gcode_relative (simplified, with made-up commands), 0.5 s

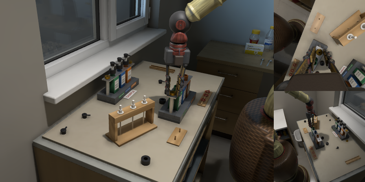R 373 315 159, -1 0 -100, 62 79 0, 29. Base. Camera -242 1075 655, 66 -59 -47, -66 -75 3

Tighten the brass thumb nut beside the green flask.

G91 G1 X0.6 Y0.2 Z0.4 A0.0 B-0.1 C10.2 S14.0
